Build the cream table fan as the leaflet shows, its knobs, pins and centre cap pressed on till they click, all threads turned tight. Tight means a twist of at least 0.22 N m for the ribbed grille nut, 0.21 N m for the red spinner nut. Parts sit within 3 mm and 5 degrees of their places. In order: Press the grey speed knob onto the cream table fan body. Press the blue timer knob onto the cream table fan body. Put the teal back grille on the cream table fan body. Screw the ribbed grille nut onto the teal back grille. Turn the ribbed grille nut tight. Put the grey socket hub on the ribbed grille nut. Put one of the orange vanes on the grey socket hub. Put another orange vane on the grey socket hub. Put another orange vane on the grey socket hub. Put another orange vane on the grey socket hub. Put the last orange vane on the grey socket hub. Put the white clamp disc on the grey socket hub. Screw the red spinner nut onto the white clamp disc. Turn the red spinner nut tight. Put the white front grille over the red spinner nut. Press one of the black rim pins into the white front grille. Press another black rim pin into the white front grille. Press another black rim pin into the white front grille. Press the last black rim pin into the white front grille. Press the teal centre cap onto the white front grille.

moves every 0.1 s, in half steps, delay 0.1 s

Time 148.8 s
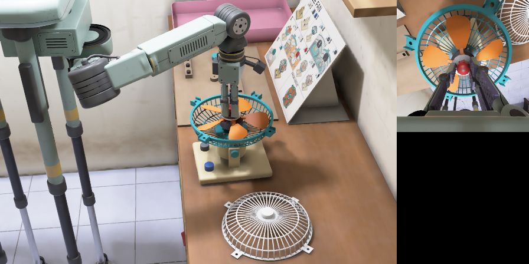C537 R517724580500600500455500411028e438678537

R500500500500614500500e500502500
R500500500500616500500e500504498
R500500500500614500500e500504498
R498500500500614500500e498498500
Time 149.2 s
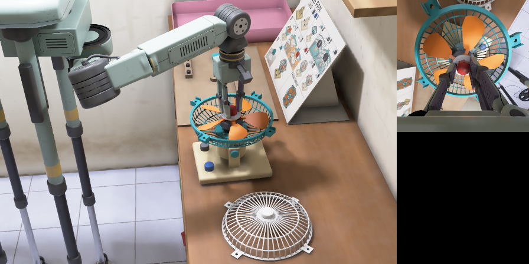C537 R517724580500600500403500476028e438678537

R498500500500614500500e498502498
R498500500500616500500e496496500
R500500500500588500500e496496500
R500500500500542500500
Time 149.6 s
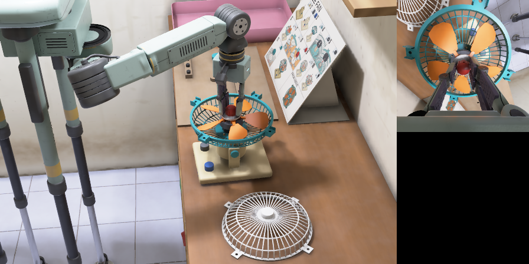C537 R517724579500600500415500552028e438678537

hold
hold
R500500500500500500510
hold
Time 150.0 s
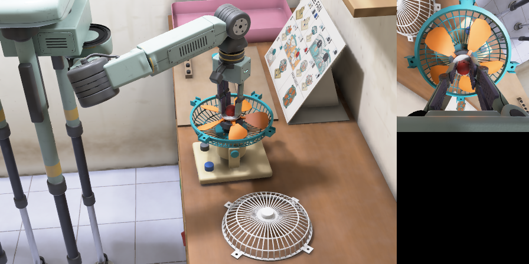C537 R517724579500600500417500556029e438678537

hold
hold
R500500500500492500500
R500500502500454500500
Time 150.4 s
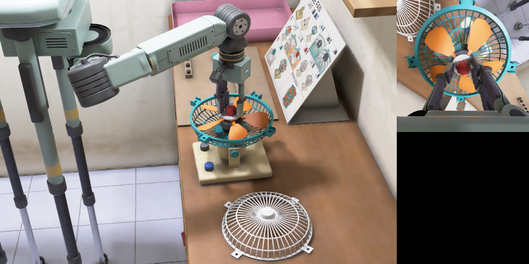C537 R516724579500600500416500554039e438678537

R500500502500412500500
R502502500500392500500e522550486
R502502500500388500500e514532492
R500500502500386500500e510514498
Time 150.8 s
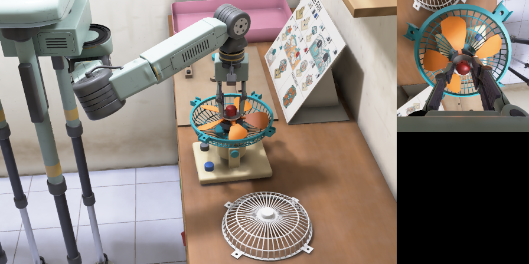C537 R517724580500600500402500482039e441686535

R500498502500390500500e502500500
R500500502500388500500e502504498
R500502500500388500500e496492502
R498500500500388500500
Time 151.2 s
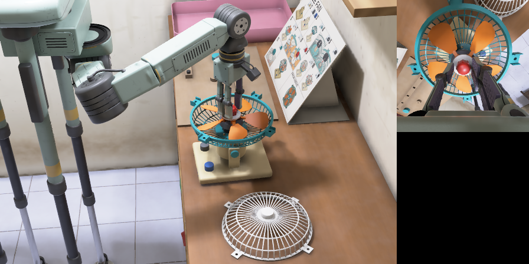C537 R517724580500600500447500415039e442686535

R498498500500388500500e498500500
R500500502500390500500e498498500
R498500502500390500500e496494500
R498500500500388500500e500506498
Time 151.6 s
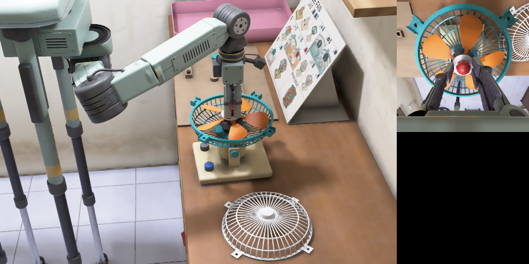C537 R516724580500600500529500404039e441686535

R498500498500388500500e498500500
R500502500500388500500e498498500
R500500500500388500500e498498500
R498500498500390500500e500502500
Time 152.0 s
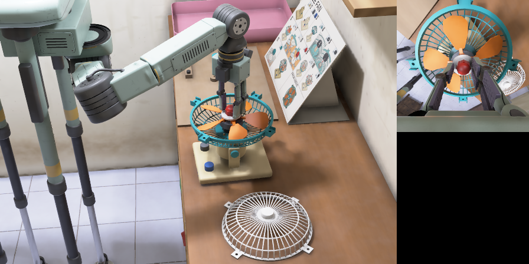C537 R516724580500600500591500458039e441686535

R498500498500388500500e500506498
R500500500500388500500e498496500
R500500500500386500500e502502500
R500500498500388500500e500500500
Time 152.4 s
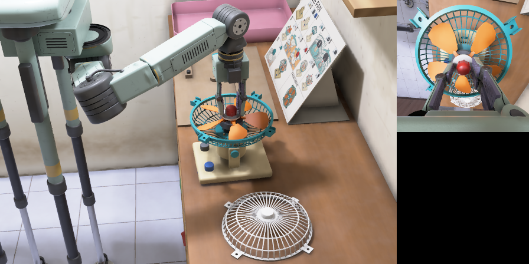C537 R516724580500600500592500540039e441686534

R502500498500388500500e502504500
R500500498500386500500e498494502
R500500500500390500500e504504500
R500500500500386500500e500498500
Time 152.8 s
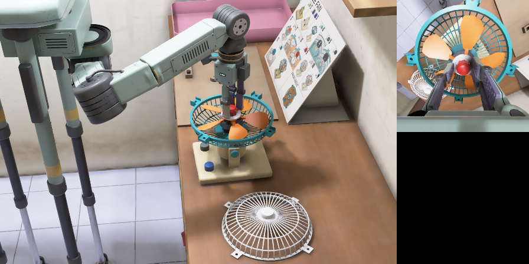C537 R516724579500600500531500595039e441687534

R502500500500396500461e502506498
R502500498500436500500
R502500500500476500500
R500500500
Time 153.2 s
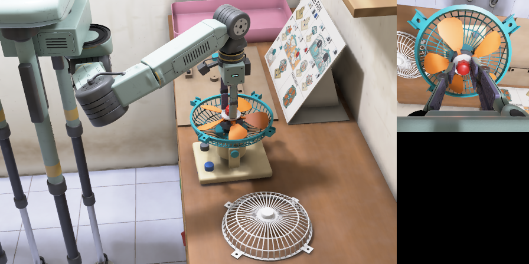C537 R516724579500600500481500598029e442688534

hold
hold
hold
hold
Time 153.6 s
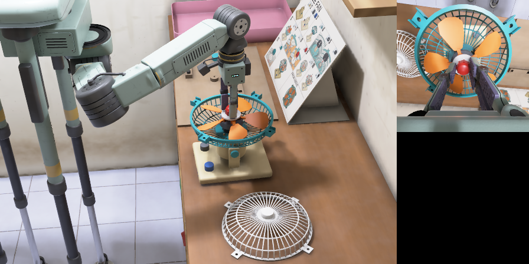C537 R516724579500600500481500598028e442688534

R500500500500508500500
R498500500500548500500
R498500500500590500500e482460510
R498500502500608500500
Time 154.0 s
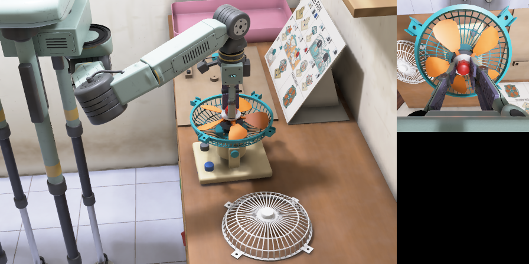C537 R516724579500600500516500599028e440684535

R498500502500610500500
R498500502500614500500e490478508
R498500502500612500500e496490504
R500500502500610500500e500498500
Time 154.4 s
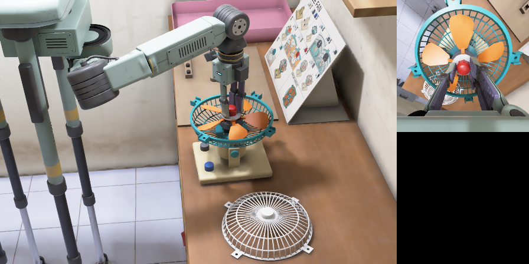C537 R516724580500600500585500553028e437678537

R500500502500610500500e502502498
R500500502500614500500e500496502
R500500502500612500500e502502500
R500500502500610500500e500498502
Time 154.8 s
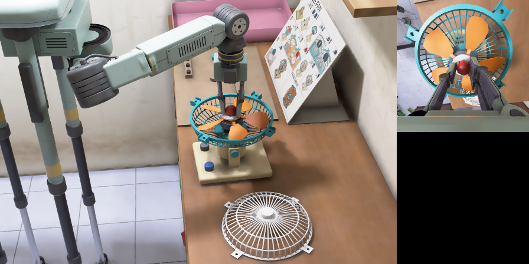C537 R516724580500600500596500473028e438678537

R500500500500614500500e502498502
R500500500500612500500e506508498
R500500500500610500500e502502500
R500500500502610500500e502502500
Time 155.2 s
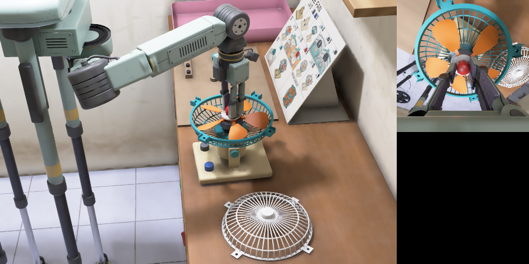C537 R516724580500600500543499410028e438678537

R500500500502612500500e502500500
R500500500500614500500e502500500
R500500500500612500500e502502500
R500500500502612500500e498496502
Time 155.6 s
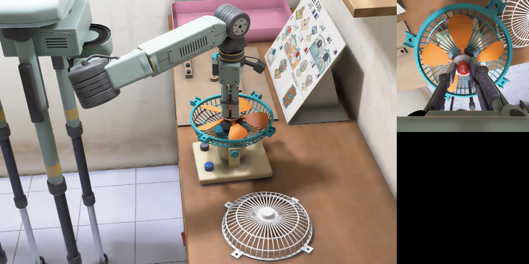C537 R517725580500600500462500408028e438678537

R500500500502614500500e500504498
R500500498500614500500e500500500
R500500498500612500500e500504498
R500500500500610500500e500504498
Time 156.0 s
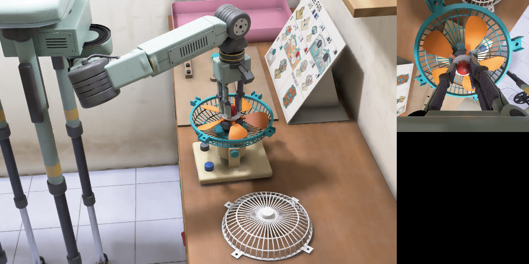C537 R517725580500600500405500468028e438678537

R500500500500614500500e498498500
R498500500500612500500e498502498
R498500500500604500500e496498500
R498500500500566500500
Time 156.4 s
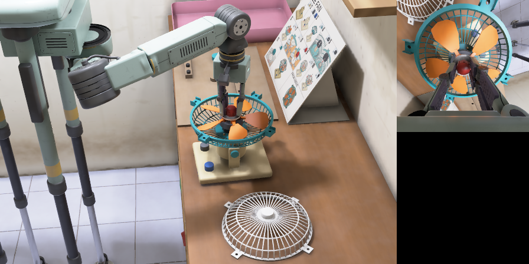C537 R517725579500600500412500548028e438678537

R500500500500524500500
hold
hold
R500500500500498500511
